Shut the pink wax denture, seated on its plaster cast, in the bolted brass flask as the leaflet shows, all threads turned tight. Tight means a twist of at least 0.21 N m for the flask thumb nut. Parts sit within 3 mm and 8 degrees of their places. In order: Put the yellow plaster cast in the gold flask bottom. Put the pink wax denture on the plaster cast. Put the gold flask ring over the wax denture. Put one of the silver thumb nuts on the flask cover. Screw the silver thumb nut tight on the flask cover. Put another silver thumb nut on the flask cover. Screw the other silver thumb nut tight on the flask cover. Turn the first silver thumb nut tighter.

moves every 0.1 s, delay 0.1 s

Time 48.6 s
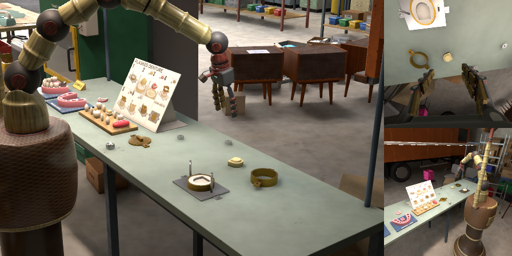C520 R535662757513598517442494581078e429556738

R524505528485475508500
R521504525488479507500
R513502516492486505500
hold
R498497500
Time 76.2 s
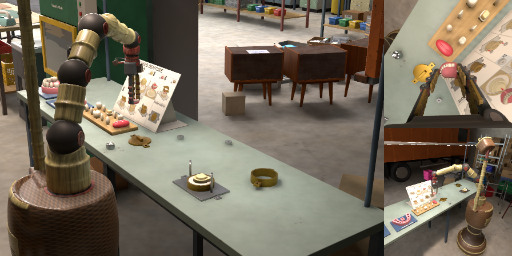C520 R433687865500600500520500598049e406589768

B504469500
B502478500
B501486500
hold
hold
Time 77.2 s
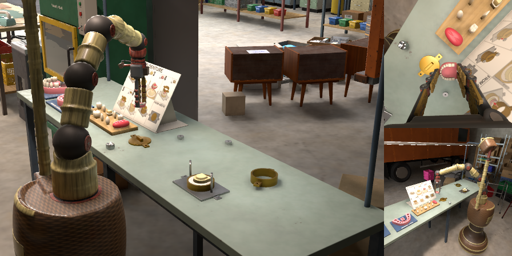C520 R438687856500600500520500598049e412588759

R523500449500503500500
R524499445500504500500
R524500445499505500500
R524501446499505500500
R524501447499505500500
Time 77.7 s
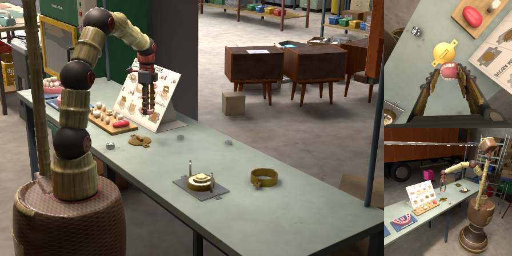C520 R451688829500600501527500596049e415578740

R525501445499505500500
R525500445499506499500
R525500445499507499500
R524501445499507499500
R524501445499508500500
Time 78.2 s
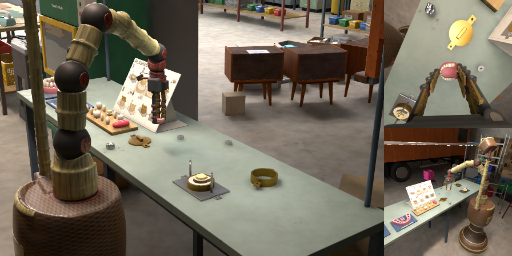C520 R464690802500600500538500593049e415572724

R525500446500508500500
R525500446499509500500
R525501445499509499500
R525501445499510499500
R525501445499510499500
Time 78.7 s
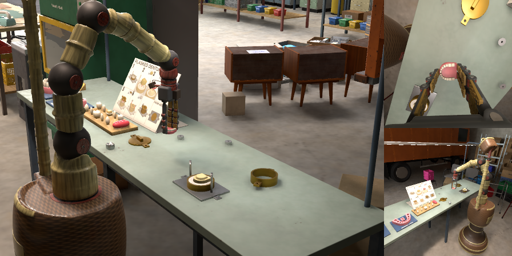C520 R477691776500600501551500586049e414569711

R525500445499511500500
R525501446499511500500
R526501446499511500500
R526501445499511499500
R525501445499512499500
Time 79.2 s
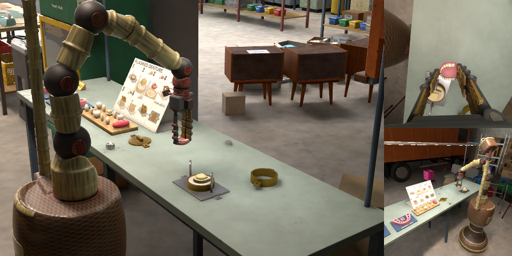C520 R490692749499600501567500575049e415568703

R525501445499512499500
R525501445499512500500
R526501445498511500500
R525503447498511499500
R521511455499509499500
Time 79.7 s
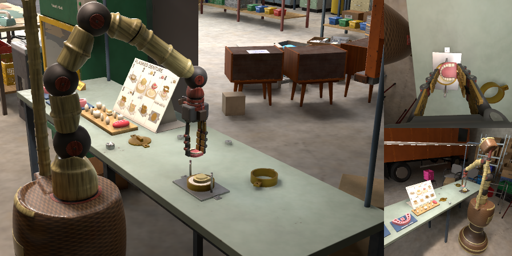C520 R503694723499600501580500560049e419569698

R515520466499507499500
R509525481
R504522493
R500513500
hold
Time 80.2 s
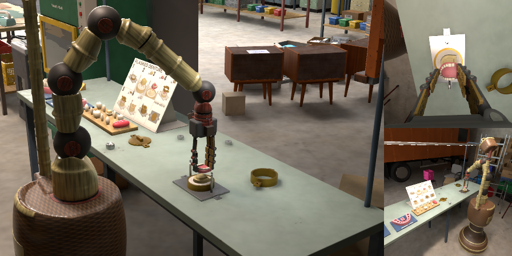C520 R508704713500600500584500555049e426572697

hold
hold
hold
R498505503
R496511506500499500500
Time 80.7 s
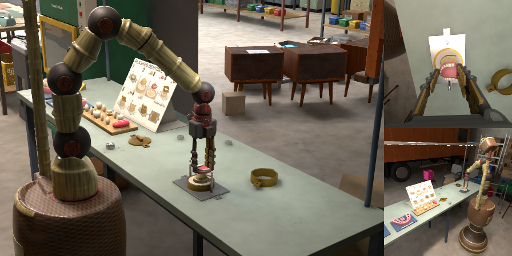C520 R507705714500600500584500555049e427572697

R496514506
R497511504
R498510501
R499509500
R499506499
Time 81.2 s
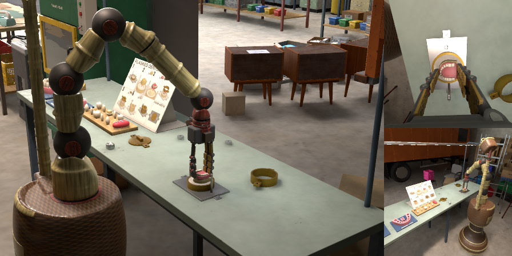C520 R506711716500600500583500555049e430574699

hold
hold
R499499499500499500510
hold
hold
R499499500
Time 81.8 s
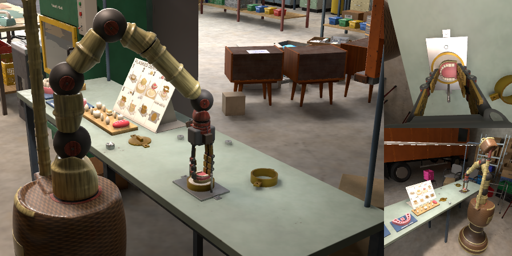C520 R506712716500600500583500556049e430574699

hold
hold
hold
hold
hold
R499489499
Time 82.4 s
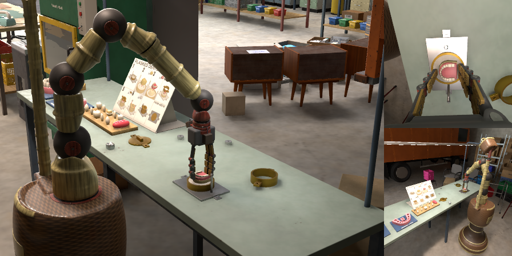C520 R506712716500600500583500556059e430574699

R500477499500501500505
R505463500501504498500
R511457502503509495523
R524462504507518489500
R535474506510526484540
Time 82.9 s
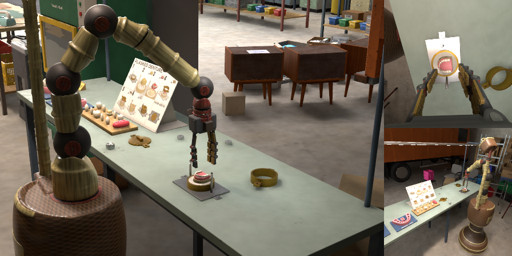C520 R511696717508600504589492545061e421570696

R542485507514531481540
R544489508516532481540
R544491508519532483540
R545493508521532486540
R547497508523532491500
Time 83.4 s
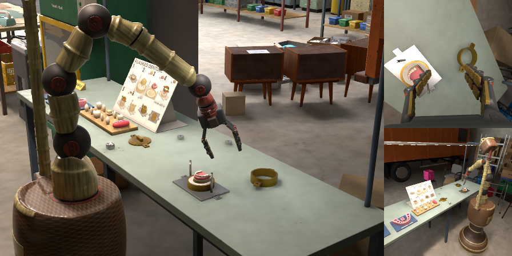C520 R530691721538591517593463493098e419570695

R549501508524532496524
R550505509525532501500
R550508509525532505500
R548512509524531507500
R544518508522528508500
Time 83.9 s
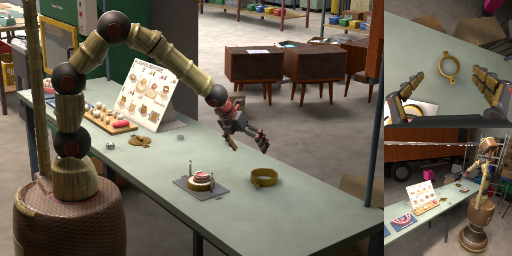C520 R555693726550582527571479433126e434575696

R532529506517520506500
R519535504511512503500
R506533502505506501500
R501523500
R498513500
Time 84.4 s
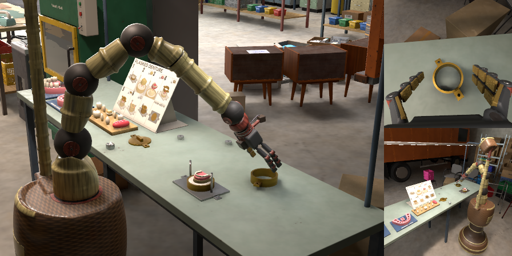C520 R567708728550581532552501415126e452587697

R498506500
hold
R499500500
hold
hold
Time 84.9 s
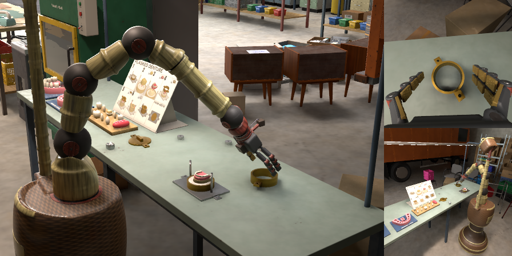C520 R567710728550580532552501415126e453588697

hold
hold
hold
R498498501
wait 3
R498508500
R498517500500500499500
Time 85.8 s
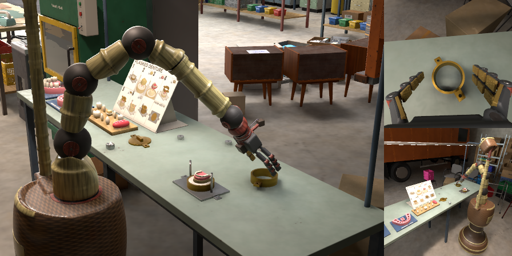C520 R567710729550580532552501415126e453588697

R498523500
R499520500500500499466
R499514500
R498507500
R499501500
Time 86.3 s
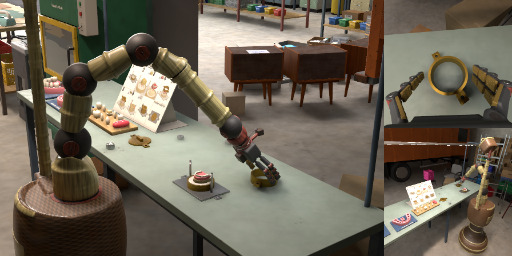C520 R567720729551580532552500415124e455594698

R498500500
hold
hold
hold
R499489500
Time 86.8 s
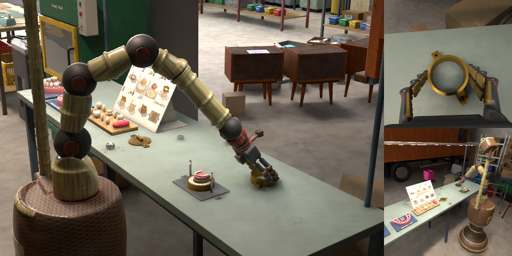C520 R567720729551580532552500415102e455594698

R499477500
R500461500
R498451499
R494448499500497499500
R488450498500493499500
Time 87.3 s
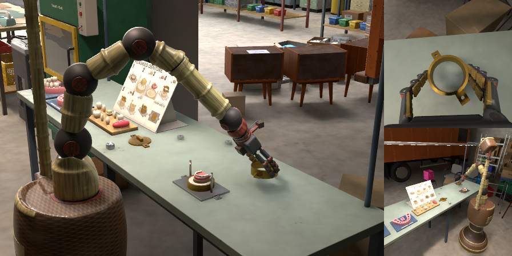C520 R567707729551580531552500415102e449584697

R474460495500486500500
R461469492500479500500
R450481490501473500500
R446487489501469500500
R443493489501468500500
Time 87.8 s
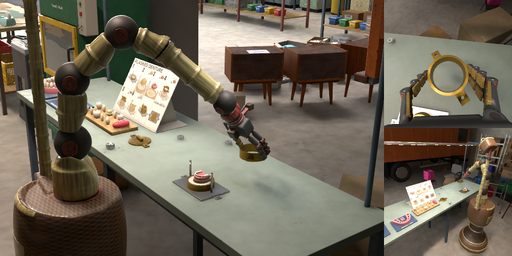C520 R550693725539580546577500436102e436578691

R443494489500468500500
R443494489500469500500
R443495488500469500500
R446499489500470501500
R451505491500473501500
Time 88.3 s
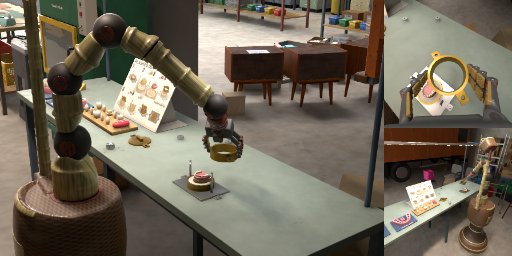C520 R522691719510580559599499485102e430576686

R467513494500481501500
R482517497500490500500
R493512499
hold
hold
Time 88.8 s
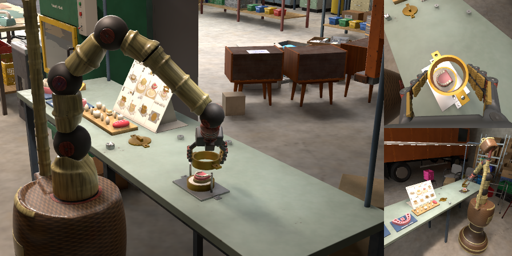C520 R511698717496580560600500507102e433577686

R498497500
hold
hold
hold
R499497500
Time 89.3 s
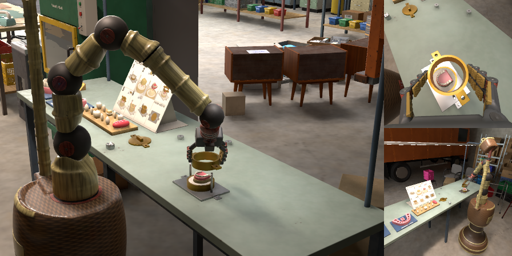C520 R511698717496580560600500507102e433577686

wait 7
R493500498
R487503497
R485505497501499500500
R489505497
R494504498
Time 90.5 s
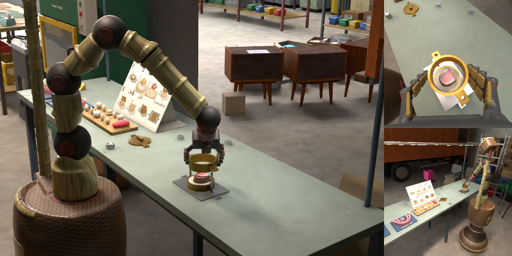C520 R507700716496580560600499508102e432578685

R498505499
R499507500
R499509500
R499506501
R499502501
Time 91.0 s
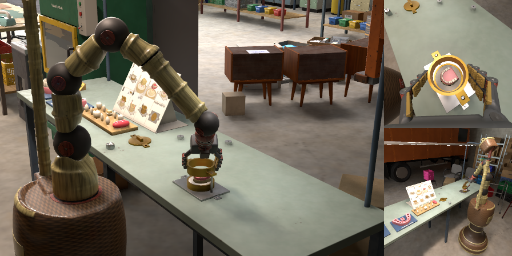C520 R506705715496580560600499508102e434579685

hold
R498498501
hold
R498498500
R498498499500500500500
hold
R498498498
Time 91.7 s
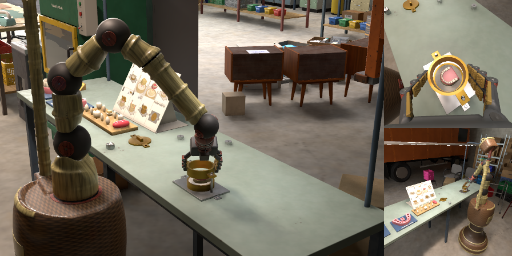C520 R506706716496580560600500508102e434579685

R499498499
R500497499
R500497500
R500497501
hold
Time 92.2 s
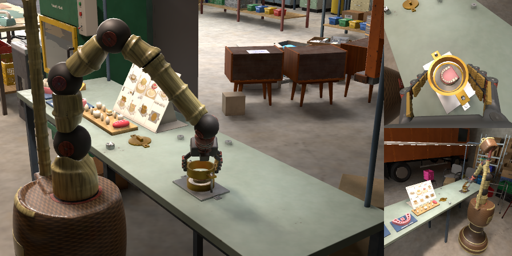C520 R506707715496580560600500508102e435580685

R499498501
R498498500
hold
hold
hold
hold
